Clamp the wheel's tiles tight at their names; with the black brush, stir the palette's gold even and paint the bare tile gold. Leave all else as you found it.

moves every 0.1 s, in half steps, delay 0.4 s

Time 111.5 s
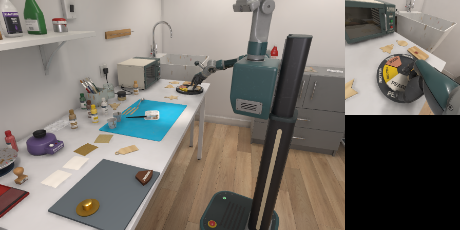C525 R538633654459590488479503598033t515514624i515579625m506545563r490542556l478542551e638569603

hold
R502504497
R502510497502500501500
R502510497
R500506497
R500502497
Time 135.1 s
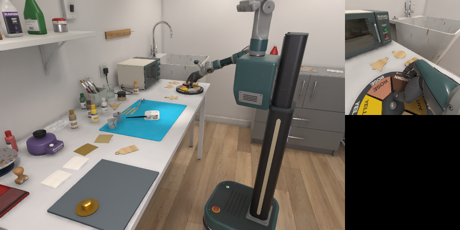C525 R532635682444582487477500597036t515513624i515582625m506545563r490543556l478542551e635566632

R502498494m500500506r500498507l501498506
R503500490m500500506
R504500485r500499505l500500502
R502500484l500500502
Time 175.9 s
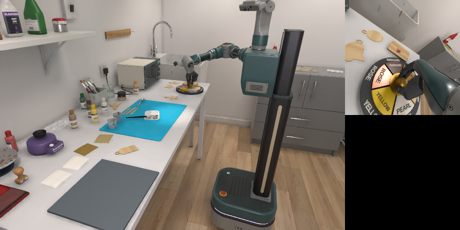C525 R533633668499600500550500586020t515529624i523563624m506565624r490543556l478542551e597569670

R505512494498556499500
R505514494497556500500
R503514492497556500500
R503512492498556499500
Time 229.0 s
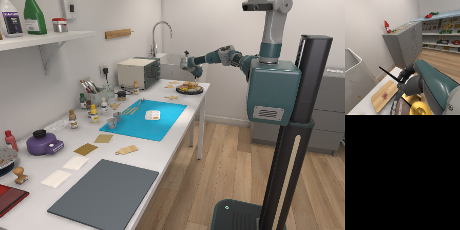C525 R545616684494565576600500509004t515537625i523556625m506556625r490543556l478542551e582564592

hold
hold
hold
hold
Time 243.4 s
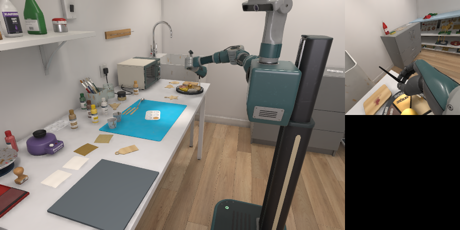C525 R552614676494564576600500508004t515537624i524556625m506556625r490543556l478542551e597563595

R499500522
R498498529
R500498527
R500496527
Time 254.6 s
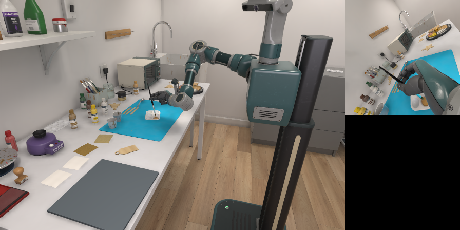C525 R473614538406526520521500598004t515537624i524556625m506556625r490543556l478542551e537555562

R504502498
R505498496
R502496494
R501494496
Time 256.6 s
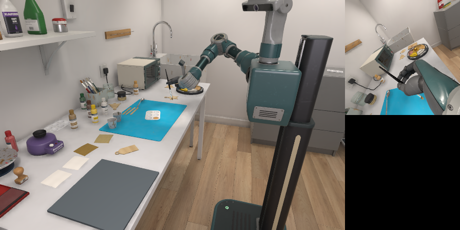C525 R500603586424539553559506580004t515537624i524556625m506556625r490543556l478542551e574547587

R581504629488542489500e574542515
R582502627489540492500e558536509
R584502628489540492500e546526505
R582502627492538491500
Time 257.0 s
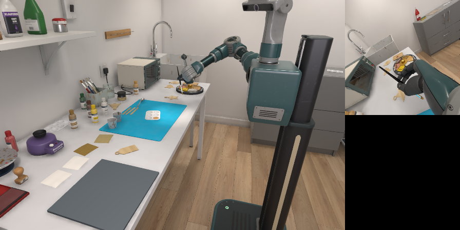C525 R515604612443548567578507562004t515537624i524556625m506556625r490543556l478542551e589551592

R582502627492536491500
R582506624492532491500
R579508617493528492500
R568508599496522495500
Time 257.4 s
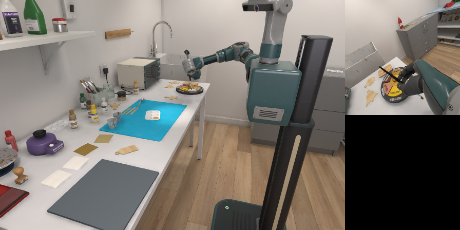C525 R535606644471558576594505533004t515537624i524556625m506556625r490543556l478542551e603559594

R550504573497516498500
R525500539
hold
R500496497
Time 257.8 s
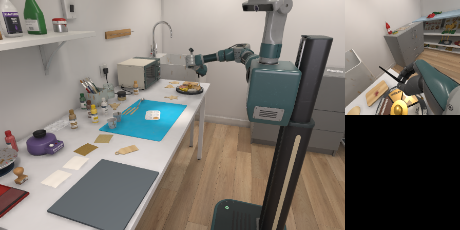C525 R553609669490564576599500512004t515537624i524556625m506556625r490543556l478542551e604560595

R499496494501500498500
hold
R500498497
hold
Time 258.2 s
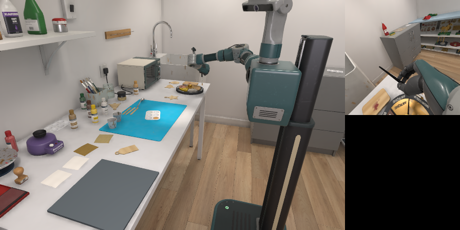C525 R556609674493564576600500509004t515537624i524556625m506556625r490543556l478542551e603561595

hold
R496510519t500516495i499494498e477510500
R491520538e457516500
R489524544
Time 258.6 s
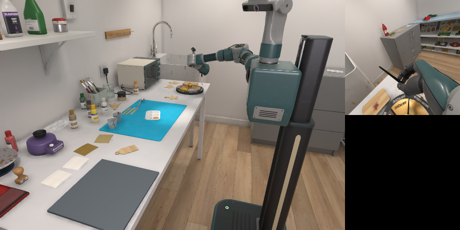C525 R556609674494564576600500509004t515537624i524556625m506556625r490543556l478542551e602560595

R491518536502500501500
R496514519
R500510503
R502508497
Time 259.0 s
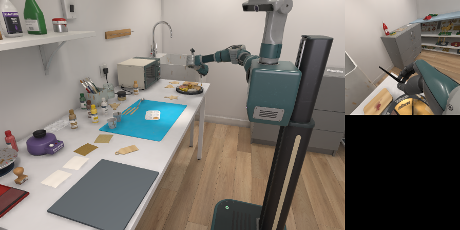C525 R554613681494564576600499508004t514538625i524557625m506556625r490543556l478542551e596563594

R503508500
R500506510
R500500517
R499490512
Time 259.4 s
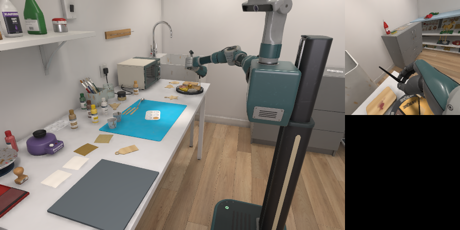C525 R553616684494564577600500508004t514538625i524557625m506556625r490543556l478542551e592564594

R503482500
R504486485
R505496476
R503506482
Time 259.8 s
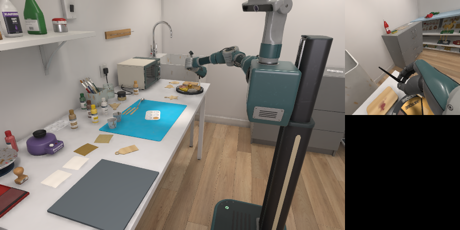C525 R553616687494564577600500508004t514538625i524557625m506556625r490543556l478542551e589565594

R500510493
R500508507
R500500517
R500490513
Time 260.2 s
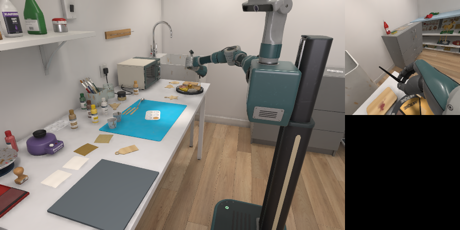C525 R554615684493564577600500509004t514538625i524557625m506556625r490543556l478542551e592564594

R501484498
R496484469
R489490442
R486496429
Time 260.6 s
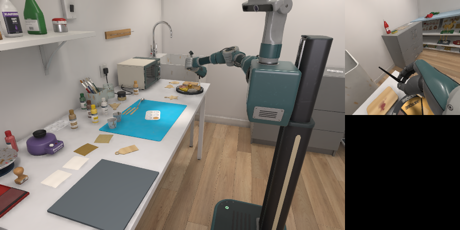C525 R553616687494564577600500508004t514538625i524557625m506556625r490543556l478542551e589565594

R486502432
R493510457
R499514484
R502510504
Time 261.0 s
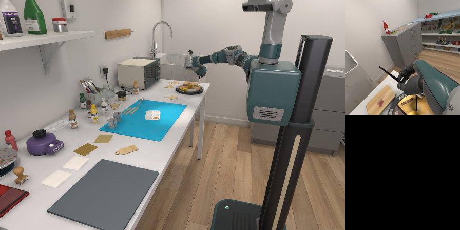C525 R551614678493564577600500509004t514538625i524557625m506556625r490543556l478542551e595563594

R502500511t502516494
R501490508
R500484500
R500486487
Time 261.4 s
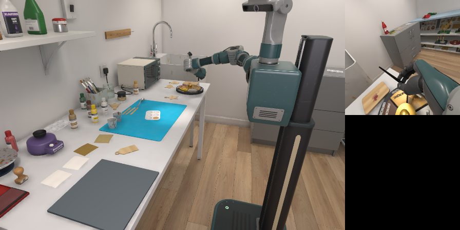C525 R550617673494564577600500508004t514538625i524557625m506556625r490543556l478542551e595564594

R500496480
R499506484
R500512493
R500508507
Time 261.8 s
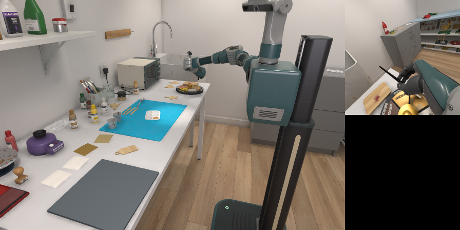C525 R550615673494564577600500509004t515538625i524557625m506556625r490543556l478542551e595563594

R501500518
R500496523
R500496520
R499490512
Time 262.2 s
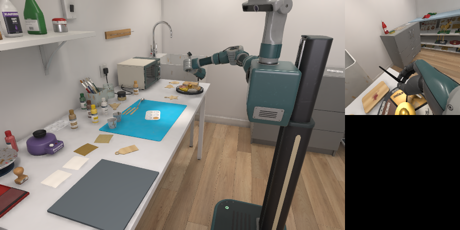C525 R549617673494564577600500508004t515538625i524557625m506556625r490543556l478542551e595564594

R501484498
R502488477
R506496459e519494502
R504506468e513494500
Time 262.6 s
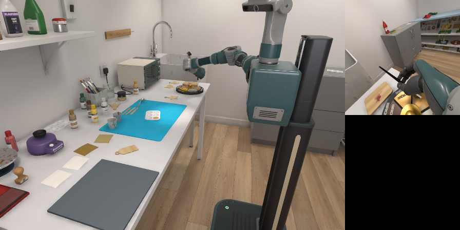C525 R549616677494564577600500508004t515538625i524557625m506556625r490543556l478542551e593564594

R501510488
R501510508
R500500517
R500490513
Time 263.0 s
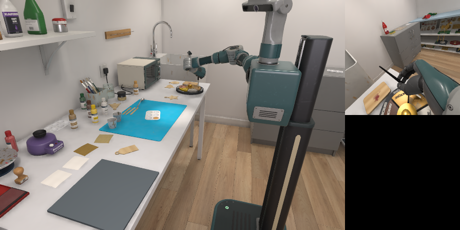C525 R549615672493564577600500509004t515538625i524557625m506556625r490543556l478542551e596563594

R501482506
R498484513
R494490525
R491498531
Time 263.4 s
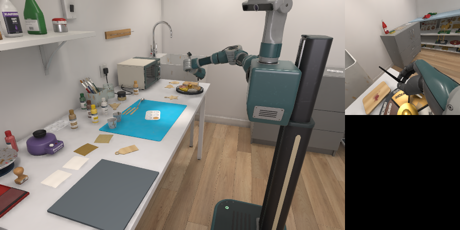C525 R549616674494564577600500508004t515538625i524557625m506556625r490543556l478542551e594563594

R491502531
R497508518t500515494i499493497
R501510506
R501506508
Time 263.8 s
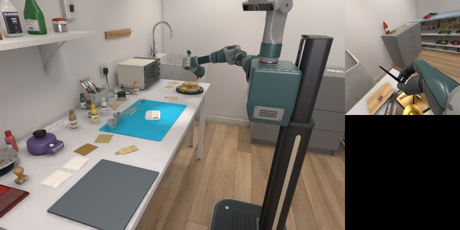C525 R548614680494564577600500508004t515538625i524557625m506556625r490543556l478542551e589563594

R500500517
R499492512
R502484501
R501486486
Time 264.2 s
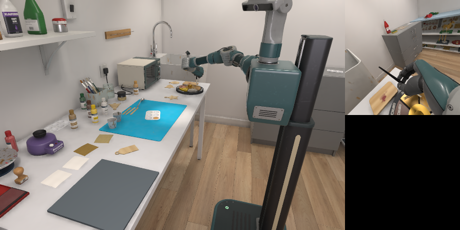C525 R547616683494564577600500508004t515537624i524556625m506556625r490543556l478542551e585564593

R501494476
R502506481
R502510494
R500508510
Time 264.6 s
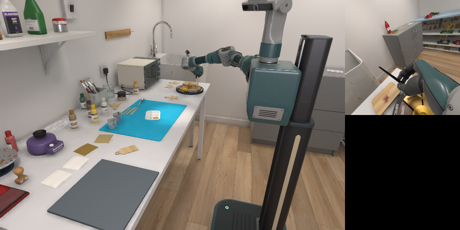C525 R547615685494564577600500508004t515537624i524556624m506556625r490543556l478542551e584564593

R500500517
R502490511
R501482498
R501484478
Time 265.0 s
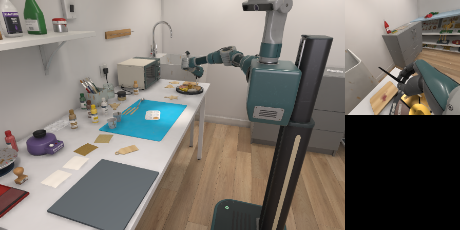C525 R546617684494564577600500508004t515537624i524556624m506556625r490543556l478542551e584565593

R499490459
R499498449
R499504452
R500510470
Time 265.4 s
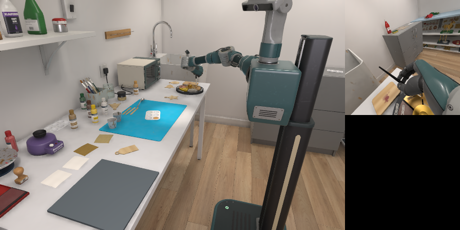C525 R546614684494564577600500508004t515537624i524556624m506556625r490543556l478542551e585564593

R500512490
R501508508t502516494
R500500517
R500490513
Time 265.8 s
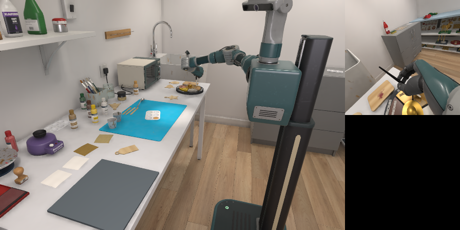C525 R546615675493564577600500509004t514537624i524556624m506556625r490543556l478542551e590563594

R502484501
R500486483
R497496470
R497506478
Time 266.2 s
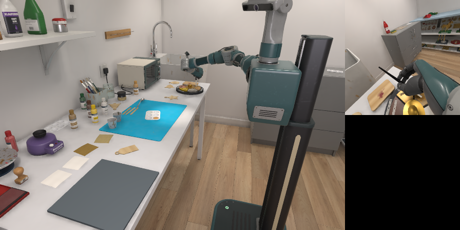C525 R545616678494564577600500509004t515537624i524556625m506556625r490543556l478542551e588564593

R500510490
R500508497
hold
hold
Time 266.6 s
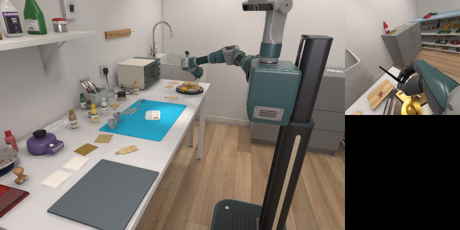C525 R545615675494564577600500508004t515537624i524556625m506556625r490543556l478542551e589563594

hold
R502498497
hold
R504498495
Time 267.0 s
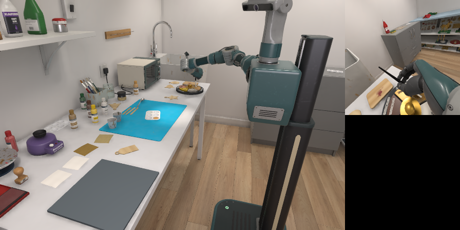C525 R545617675494564577600500508004t515538624i524557625m506556625r490543556l478542551e589564594

hold
hold
hold
hold
